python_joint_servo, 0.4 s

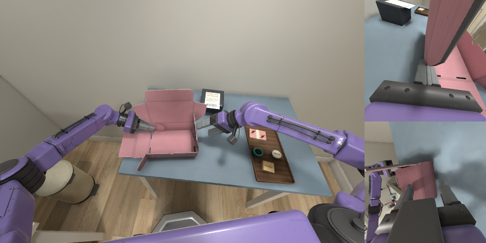R joints 59 74 106 120 -68 -49 58, 471 -160 94, 26 66 -71, -7 -72 -69, 67. L joints 64 37 95 66 -14 -74 103, 555 78 36, -13 -89 -43, -99 15 0, 5. Torso joints 726. Base. Head -8 53. Camera 123 -11 634, 60 -8 -80, -14 -99 0
right.servo_j([1.026, 1.286, 1.855, 2.101, -1.194, -0.852, 1.005])
right.gripper.move(0.067)
left.servo_j([1.118, 0.651, 1.664, 1.155, -0.250, -1.296, 1.792])
left.gripper.move(0.005)
torso.move(0.726)
base.move(0.000, 0.000, 0.000)
head.move(-0.139, 0.926)

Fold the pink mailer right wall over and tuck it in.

right.servo_j([1.117, 1.091, 1.743, 2.204, -1.819, -1.068, 1.668])
right.gripper.move(0.075)
left.servo_j([1.116, 0.655, 1.665, 1.162, -0.256, -1.284, 1.787])
left.gripper.move(0.000)
